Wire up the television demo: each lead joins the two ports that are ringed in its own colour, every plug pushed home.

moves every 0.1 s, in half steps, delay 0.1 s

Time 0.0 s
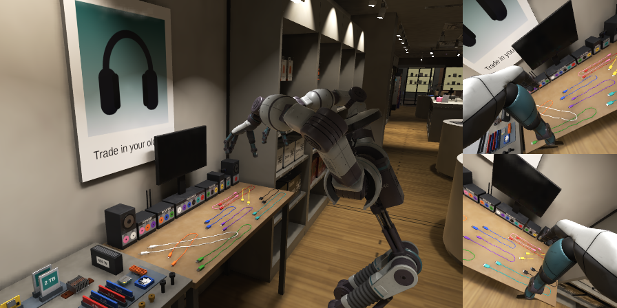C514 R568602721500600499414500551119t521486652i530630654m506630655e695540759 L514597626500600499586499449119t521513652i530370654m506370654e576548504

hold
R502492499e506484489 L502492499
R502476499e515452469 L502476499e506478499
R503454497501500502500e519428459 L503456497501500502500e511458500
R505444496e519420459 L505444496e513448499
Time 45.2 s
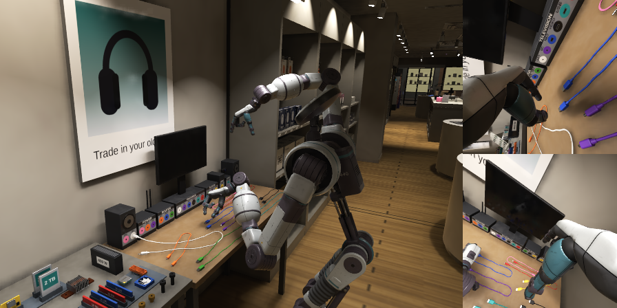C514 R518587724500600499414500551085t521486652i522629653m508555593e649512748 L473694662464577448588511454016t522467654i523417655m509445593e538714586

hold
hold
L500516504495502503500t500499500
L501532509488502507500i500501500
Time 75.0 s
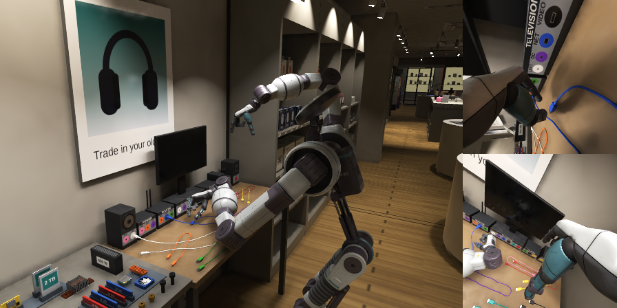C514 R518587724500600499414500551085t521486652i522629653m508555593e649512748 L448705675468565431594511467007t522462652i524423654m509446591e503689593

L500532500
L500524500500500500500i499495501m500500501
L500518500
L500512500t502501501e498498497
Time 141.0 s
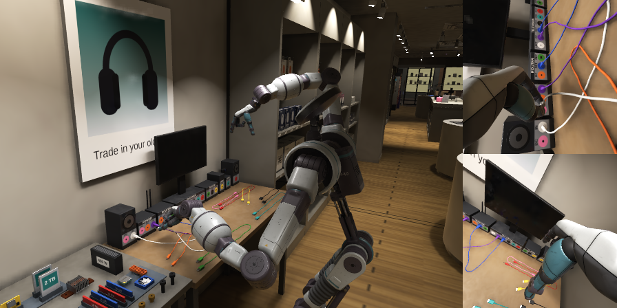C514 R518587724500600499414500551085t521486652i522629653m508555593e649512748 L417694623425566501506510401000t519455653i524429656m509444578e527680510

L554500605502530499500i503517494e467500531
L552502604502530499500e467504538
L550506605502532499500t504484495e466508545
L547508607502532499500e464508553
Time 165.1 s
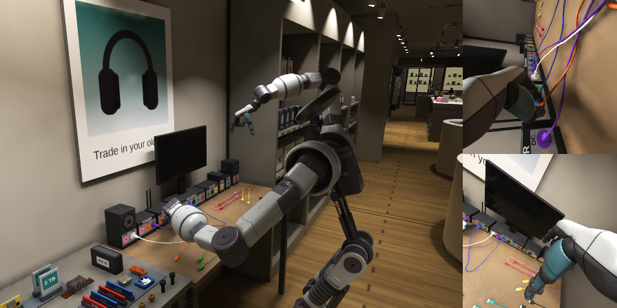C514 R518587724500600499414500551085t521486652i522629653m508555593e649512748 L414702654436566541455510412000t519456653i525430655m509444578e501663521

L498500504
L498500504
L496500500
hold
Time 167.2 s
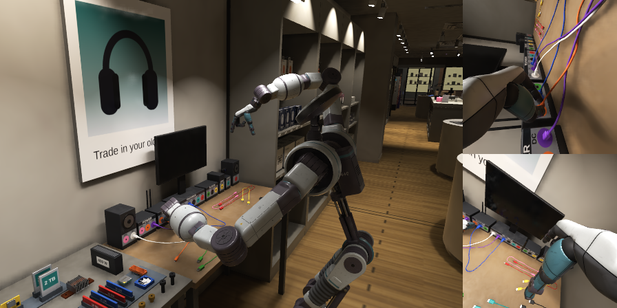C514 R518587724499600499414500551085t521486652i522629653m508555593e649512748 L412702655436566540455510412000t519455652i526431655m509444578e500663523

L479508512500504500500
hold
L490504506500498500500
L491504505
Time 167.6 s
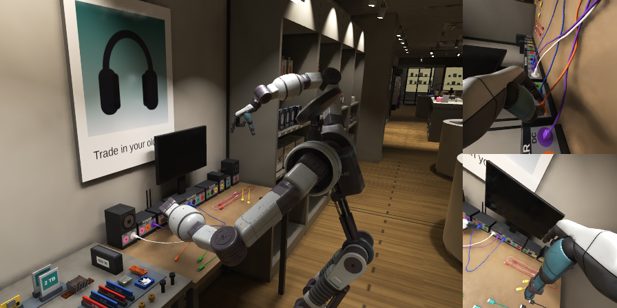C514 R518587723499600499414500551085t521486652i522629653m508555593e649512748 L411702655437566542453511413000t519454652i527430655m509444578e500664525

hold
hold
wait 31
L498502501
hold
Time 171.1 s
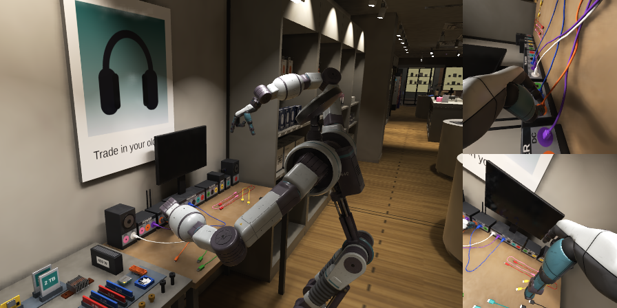C514 R518587724499600499414500551085t521486652i522629653m508555593e649512748 L411702655437565541453510412000t519454652i527430655m509444578e500664524

hold
hold
L500500500
hold
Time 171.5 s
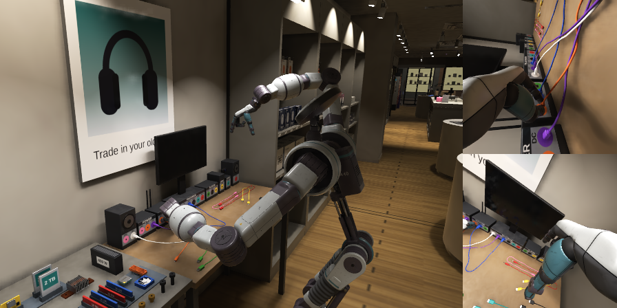C514 R518587724499600499414500551085t521486652i522629653m508555593e649512748 L411702655437565541454511412000t519454652i527430655m509444578e500664524

hold
Lt507472489i503529487
L500500500
hold
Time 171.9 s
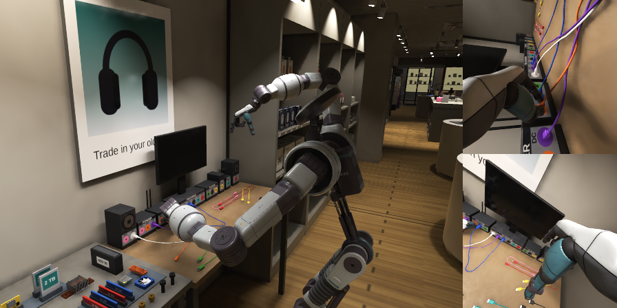C514 R518587724500600499414500551085t521486652i522629653m508555593e649512748 L411702655437565541453511412000t518454652i526430655m509444578e500664524

hold
hold
hold
L497500502t504486495i502515494
L491502505t500501500i500501500
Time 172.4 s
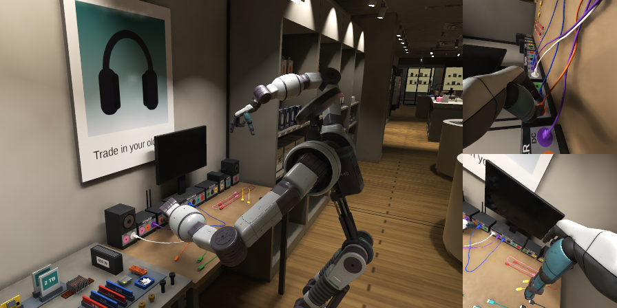C514 R518587724500600499414500551085t521486652i522629653m508555593e649512748 L411702655437565541453510412000t518454652i525429655m509444578e500664524

L490504506500498500500i500499500
hold
Lt500500499i500500499
Lt500501500i500499500
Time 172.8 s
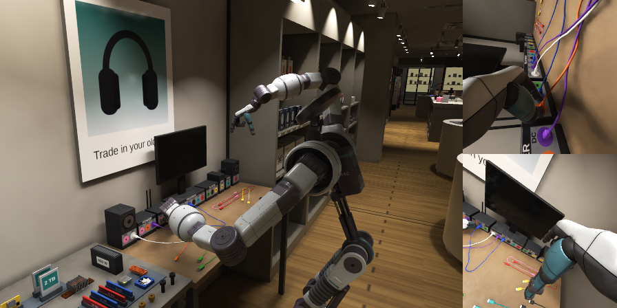C514 R518587724499600499414500551085t521486652i522629653m508555593e649512748 L410702656436565541454511412000t518456652i525427655m509444578e500664525

Lt500505500i499495500m500500501
Lt502510501i498490500m500501506
Lt503512501i498489499m500501507
Lt503507501i499493500
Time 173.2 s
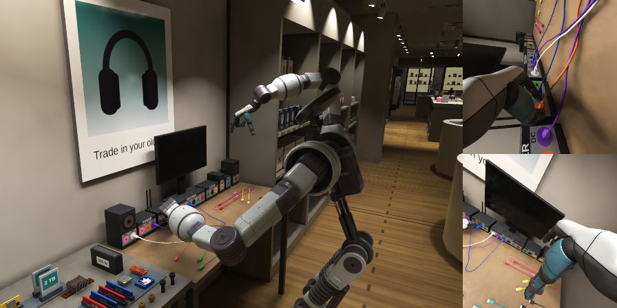C514 R518587724500600499414500551085t521486652i522629653m508555593e649512748 L410702656436565541454511412012t519465653i523420655m509445583e500664525

Lm500501508
Li500497500
Lm499500506
Li499497500
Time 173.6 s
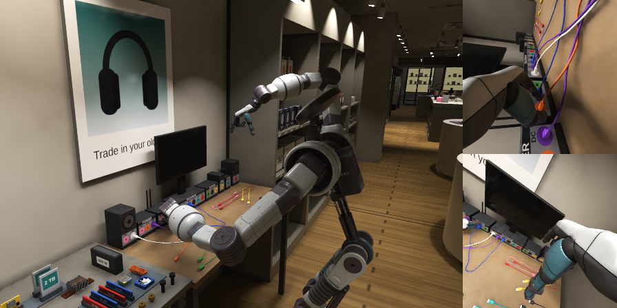C514 R518587724500600499414500551085t521486652i522629653m508555593e649512748 L410702656436565541454511412016t521468653i523418654m509446591e500664525

L506490494500498500500m500500502
L515470486500492500500
L524460470499482498500m500500501e515474454
L533460453498470497500i500501500e534494448
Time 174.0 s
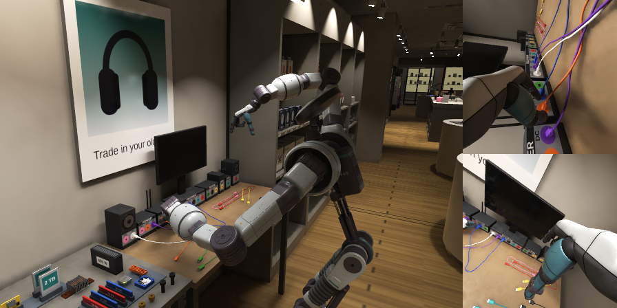C514 R518587724500600499414500551085t521486652i522629653m508555593e649512748 L412697652434566536460511409017t521468653i522415655m509446593e501661520

L535466440500460496500i500502500e551520452
L533474437500454496500e556530458
L528480437500450496500
L527486435500446496500
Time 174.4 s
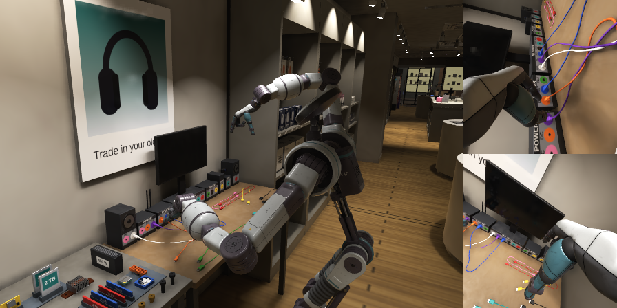C514 R518587724499600499414500551085t521486652i522629653m508555593e649512748 L419692640429568517486511402016t521468653i523416655m508446593e510664512

L528492433500444496500
L527494431500444496500
L524496430500444496500
L524500430501442495500
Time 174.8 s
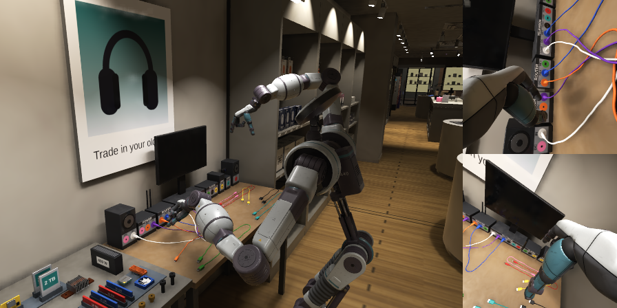C514 R518587724499600499414500551085t521486652i522629653m508555593e649512748 L425690625430571490525511404016t521468653i523416655m508446593e521675510

L525502432501442495500
L523504433501444495500
L523504433501444495500
L523506433501444495500
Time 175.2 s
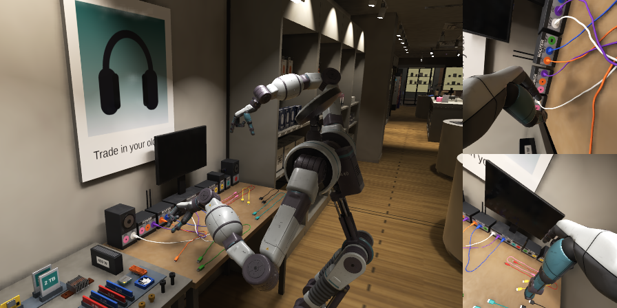C514 R518587724500600499414500551085t521486652i522629653m508555593e649512748 L431690608444574462565511425016t521468653i523416655m508446593e532689516

L523506433500444496500
L523508433501444495500
L522510434501444495500
L518512441501450495500
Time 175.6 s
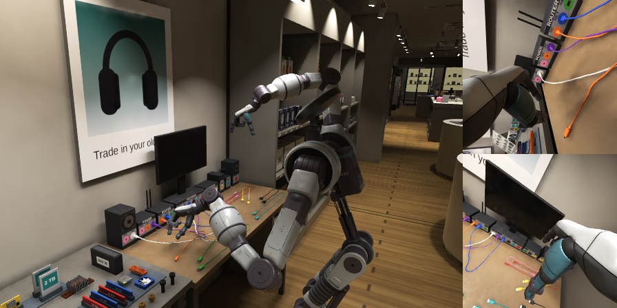C514 R518587724500600499414500551085t521486652i522629653m508555593e649512748 L437691592465576446590511457016t521468653i523416655m508446593e536696523

L516512451501458497500
L513516462501468497500
L510518473500476496500
L505512485
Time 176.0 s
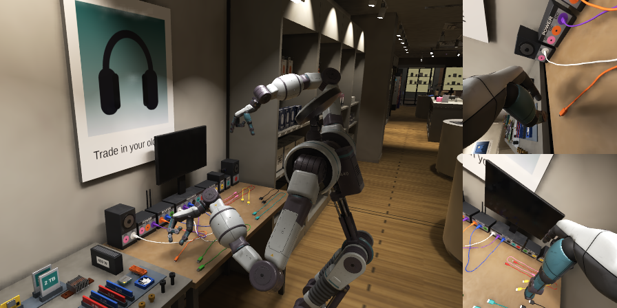C514 R518587724500600499414500551085t521486652i522629653m508555593e649512748 L440693584479578441597511479016t521468653i523416655m508446593e538699527

L501506497497496499500
hold
hold
hold
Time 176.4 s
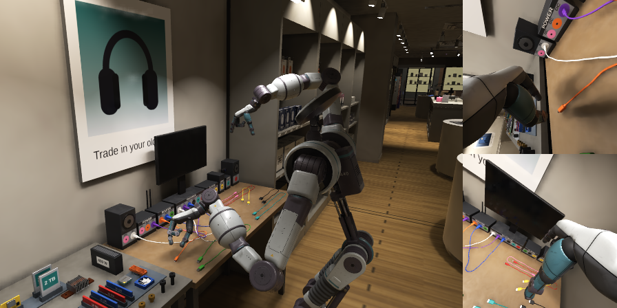C514 R518587724500600499414500551085t521486652i522629653m508555593e649512748 L440694583481577439598510483016t521468653i523416655m508446593e538700528

L500500500
hold
hold
L499500503
hold
L500500500
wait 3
L501514502494500501500t500498500i500502500
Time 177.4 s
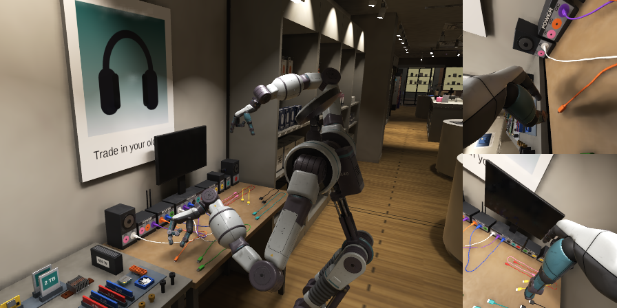C514 R518587724500600499414500551085t521486652i522629653m508555593e649512748 L440694583481577439598510483016t521468653i523416655m508446593e538700528

L501530502486500504500
L501544502480500505500t501488497i502512497m500500498
L501548502480502505500t500498500i500502500m500499500
L501550502486502504500t501492498i501508498m500500499
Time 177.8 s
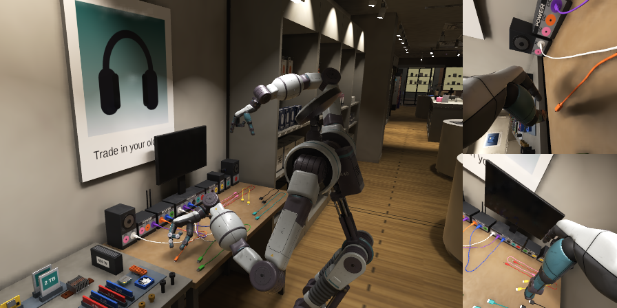C514 R518587724500600499414500551085t521486652i522629653m508555593e649512748 L440699583480571432598510482011t521464653i523420654m508446592e539700528

L500546500492500502500t500505502i499495502m500500501e510502494
L500538500t500503501
L500530500i499495501m500500501
L501524502
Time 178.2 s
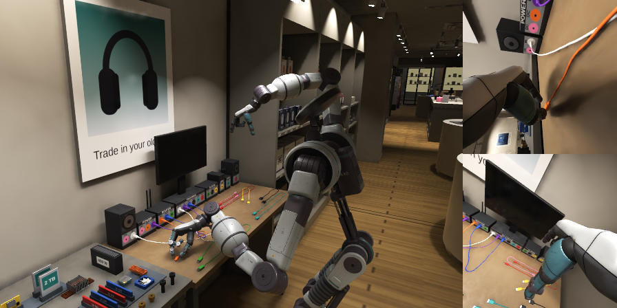C514 R518587724500600499414500551085t521486652i522629653m508555593e649512748 L440709583478565428597511481010t521463653i523420655m508446592e542701526

L500518500
hold
L499508498
Lt505502501
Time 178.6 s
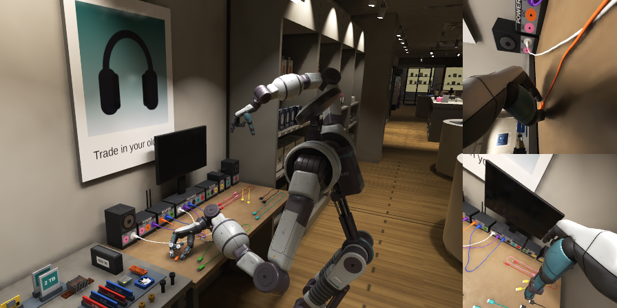C514 R518587724499600499414500551085t521486652i522629653m508555593e649512748 L441712583478565427598511480010t518463653i523420655m508446593e543702527

Lt506502501
Lt507502501
Lt506500501i500501500
Lt504496500i500504500
hold
Lt504495500i501504500
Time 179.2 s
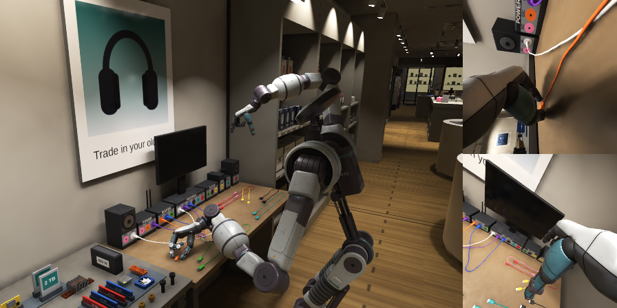C514 R518587724499600499414500551085t521486652i522629653m508555593e649512748 L441712583479565427598510480009t518463653i523421655m508446593e542702527

Li501504500
Li500504500
Lt504495500i500504500
Li500505500
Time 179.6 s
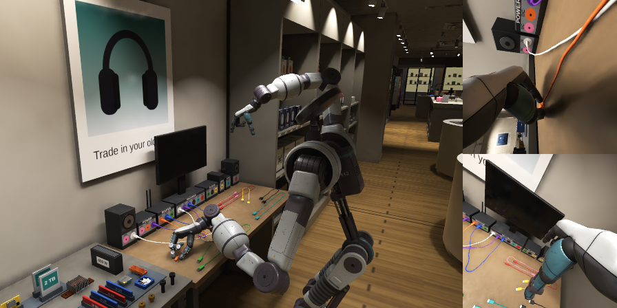C514 R518587724499600499414500551085t521486652i522629653m508555593e649512748 L441712583478565427598510480004t517460653i524425655m508446593e543702527

Lt504495500i501506500
Lt504495501i501506500
Lt504498500i501504499
Lt504492498i502510497m500500498
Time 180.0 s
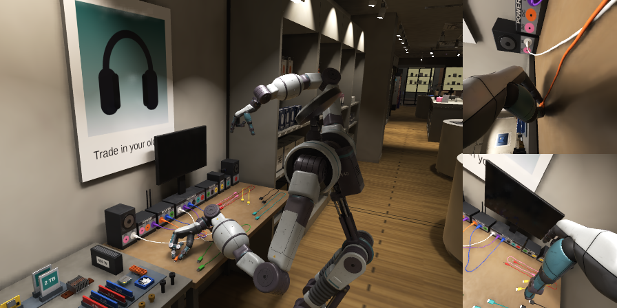C514 R518587724499600499414500551085t521486652i522629653m508555593e649512748 L440712583478565428597511480000t518457653i524428656m508446593e543702527

Lt505487495i503516494m500501496
Lt505484494i503518493
Lt504484495i503520493m500500496
Li503519493m500500496
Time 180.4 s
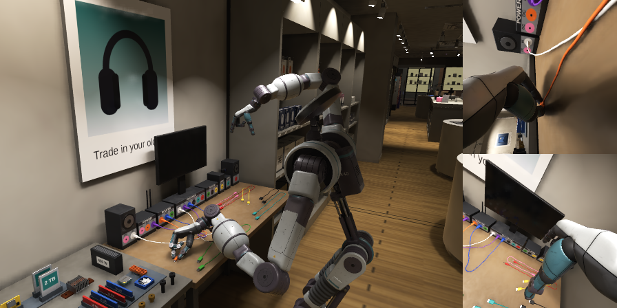C514 R518587724499600499414500551085t521486652i522629653m508555593e649512748 L440712583478565428597511480000t519455652i524428655m508446590e543701527

Lm500500496
Lm500500496
hold
Lm500500496
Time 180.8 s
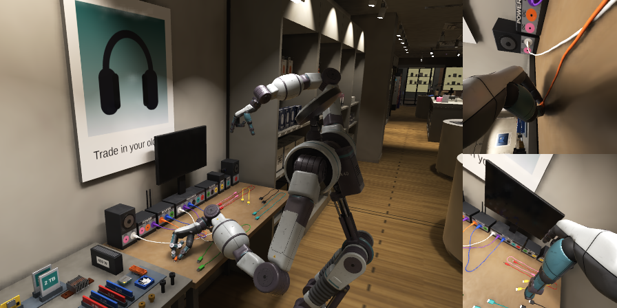C514 R518587724499600499414500551085t521486652i522629653m508555593e649512748 L440712583478565428597511480000t519454653i524428655m509446584e543701526

hold
L500490500501502497500m500500496
L498468501501504497500
L494444510500516500500t504487496i503515495m500499498
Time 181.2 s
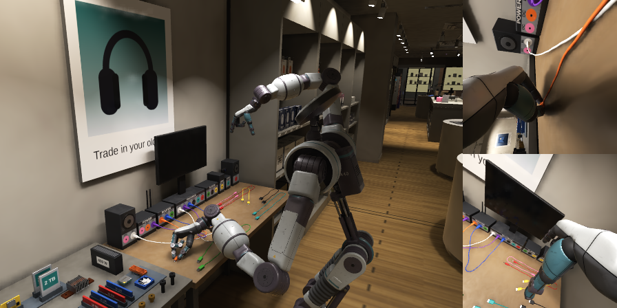C514 R518587724500600499414500551085t521486652i522629653m508555593e649512748 L440711583478565428597511480000t519455653i524429655m509446581e543701526

L490432522500532500500t503492498i502510497m500498498e478464462
L485436530500544500500e479454445
L482450533500550500500t503490497i502513496e486448436
L482470536500554500500t503488496i502514495
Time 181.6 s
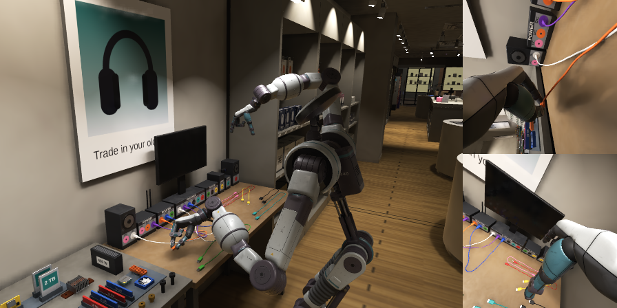C514 R518587724499600499414500551085t521486652i522629653m508555593e649512748 L437698587463565434591511460000t519455653i525429655m509444578e538695520

L478478538501556502500t503486496i502516495
L477486536501556502500t503484495i502517494m500500501
L477490536500556500500t503483495i502518494
L480494537502556499500t504483495
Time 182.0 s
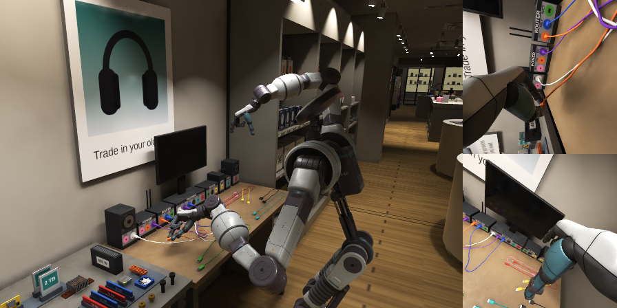C514 R518587724500600499414500551085t521486652i522629653m508555593e649512748 L432693596441565452569510428000t519456653i525430655m509444578e536683506

L477496536503556501500
L476500537503558501500
L474502538502558499500
L472502540502556499500
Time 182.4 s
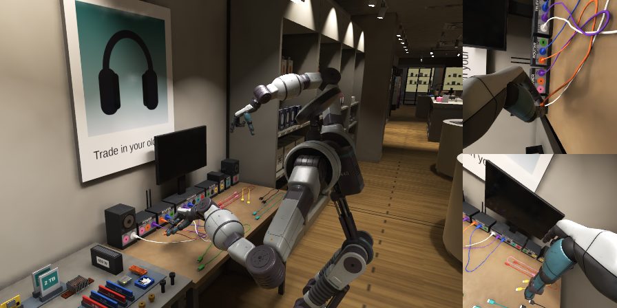C514 R518587724499600499414500551085t521486652i522629653m508555593e649512748 L427693605427565479535510407000t518456653i524430655m509444579e531664494

L472506540502554499500
L474506531502546499500e446404495
L476504523502534499500e460436503
L482504520502526499500e466456509
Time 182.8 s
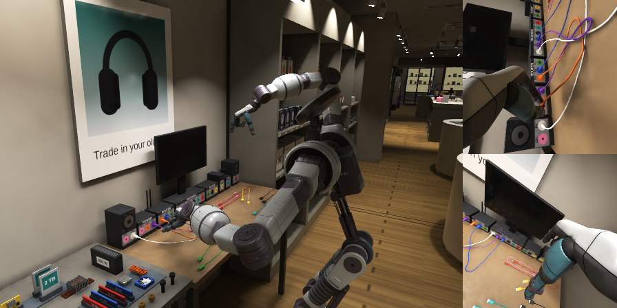C514 R518587724500600500414500551085t521486652i522629653m508555593e649511748 L421693614424565507499510400000t518456653i524430655m509444579e520642489

L484504516502524499500e469464511
L484504516502524499500t505485496i503514495e474474511
L480504517500522500500t505484495i503516494e477492516
L477508520499522498500t504485496i502514495e480522526
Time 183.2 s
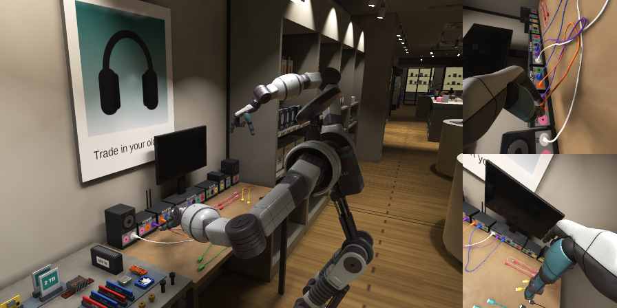C514 R518587724499600499414500551085t521486652i522629653m508555593e649511748 L418694618427565521482511402000t518456653i524430656m509444579e513635492

L475508524500524500500t504490497i501509497m500500499e486550531
L475510524500526500500i501508497
L470516527500526500500t504489497i502510497
L455516533501526502500t503487496i501513495
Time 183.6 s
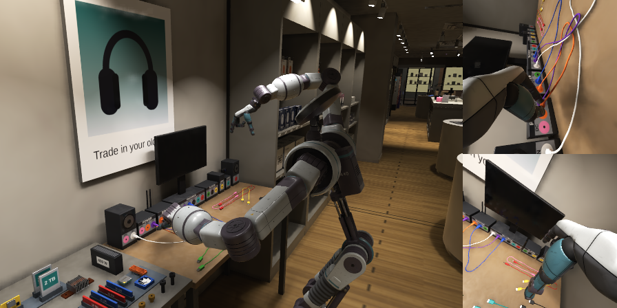C514 R518587724500600499414500551085t521486652i522629653m508555593e649512748 L413697623432566533465511407000t519456653i525430656m509444578e510644498

L456524532500520500500t503486496i502515495
L464522526500510500500t503484495i502516494
L477514516500504500500t504486496i503514495
L492506507t503491498i501509497
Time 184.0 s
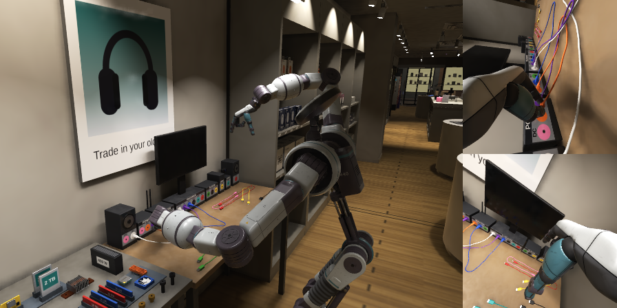C514 R518587724500600499414500551085t521486652i522629653m508555593e649512748 L404700630438565543452511413000t519456653i524430655m509444578e505657511

Lt503492498i501508498
L502500499
hold
hold
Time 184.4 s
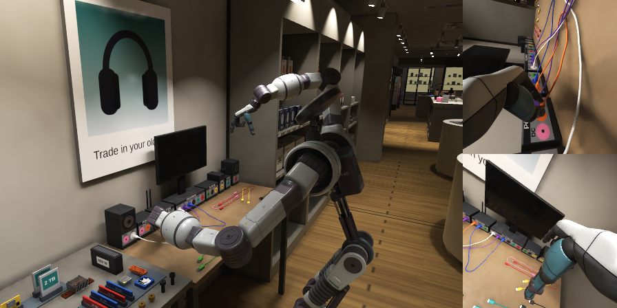C514 R518587724499600499414500551085t521486652i522629653m508555593e649512748 L403701631438565543451511413000t519456653i524429656m509444578e505658512

hold
Lt503490498i501510497m500500501
L497500499498498501500t503490497
L495500499i502510496
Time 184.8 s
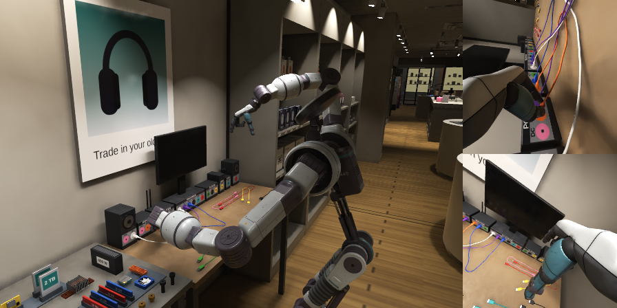C514 R518587724500600499414500551085t521486652i522629653m508555593e649512748 L403701631438565543452511413000t519456653i524429656m509444578e505658512

L493502500498498501500
L493502500
L494502501500498500500
L497500502
